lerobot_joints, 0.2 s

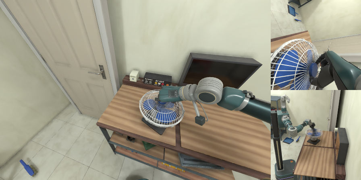R joints 105 89 -100 135 87 -45 -40, 442 -212 220, 55 -13 -82, 23 97 1, 29, tips 13 17 124, 14 76 125, 6 45 63, -10 43 56, -22 42 51. Torso joints 716. Base. Camera 133 -16 594, 74 -10 -67, -14 -99 0
{"j1.pos": 105.1, "j2.pos": 88.8, "j3.pos": -100.3, "j4.pos": 134.9, "j5.pos": 86.7, "j6.pos": -44.6, "j7.pos": -39.7, "grip.pos": 30, "thumb_x.pos": 13.1, "thumb_y.pos": 16.9, "thumb_z.pos": 124.0, "index_x.pos": 14.1, "index_y.pos": 76.4, "index_z.pos": 124.9, "middle_x.pos": 6.2, "middle_y.pos": 45.1, "middle_z.pos": 62.8, "ring_x.pos": -10.3, "ring_y.pos": 43.0, "ring_z.pos": 56.1, "little_x.pos": -22.0, "little_y.pos": 41.8, "little_z.pos": 50.9, "t1.pos": 715.6, "forward.pos": 0.0, "left.pos": 0.0, "turn_left.pos": 0.0}

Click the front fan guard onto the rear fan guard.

{"j1.pos": 103.4, "j2.pos": 88.8, "j3.pos": -101.5, "j4.pos": 134.5, "j5.pos": 85.3, "j6.pos": -43.0, "j7.pos": -40.1, "grip.pos": 14, "thumb_x.pos": 14.5, "thumb_y.pos": 30.3, "thumb_z.pos": 122.3, "index_x.pos": 15.7, "index_y.pos": 65.0, "index_z.pos": 123.4, "middle_x.pos": 6.3, "middle_y.pos": 44.8, "middle_z.pos": 63.1, "ring_x.pos": -10.4, "ring_y.pos": 43.2, "ring_z.pos": 56.0, "little_x.pos": -21.6, "little_y.pos": 41.8, "little_z.pos": 50.8, "t1.pos": 715.0, "forward.pos": 0.1, "left.pos": -0.1, "turn_left.pos": 0.0}
